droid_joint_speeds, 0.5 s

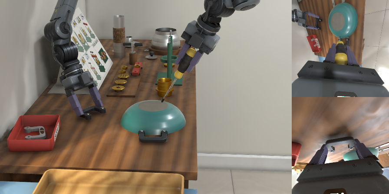R joints 34 22 -92 48 -38 9 -5, 313 -125 29, -18 46 -87, -93 -37 0, 85. L joints -2 68 -87 127 18 -34 112, 124 173 234, 27 -40 -88, -52 71 -48, 30. Torso joints 740. Base. Camera 910 1319 643, -46 -81 -35, -87 50 -1

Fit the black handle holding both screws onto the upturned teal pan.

[-0.24, 0.48, 0.22, 0.96, 0.16, -0.56, 0.41, 0.20, 0.00, -0.53, 0.06, 0.05, 0.01, -0.83, -0.07, 1.00, 0.000, 0.000, 0.000, 0.000]
